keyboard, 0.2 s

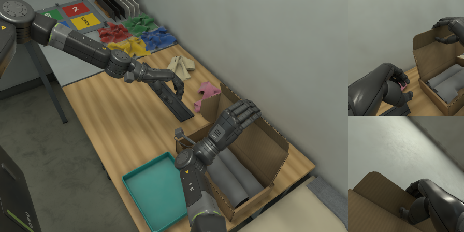R 210 573 510, 83 11 54, 10 -99 6, 27, tips 15 30 123, 21 74 125, 4 68 125, -13 74 122, -27 81 109. L 2 657 650, 44 86 -26, -87 35 -35, 19, tips 15 -30 124, 21 -64 126, 4 -65 125, -12 -65 122, -27 -67 109. Base. Camera 841, 0 76 65, 100 0 0

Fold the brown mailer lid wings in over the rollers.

R> a3 f4 s3 k1 j2 x18 thumb 0 4 0 index 0 -1 0 middle 0 -2 0 L> x1
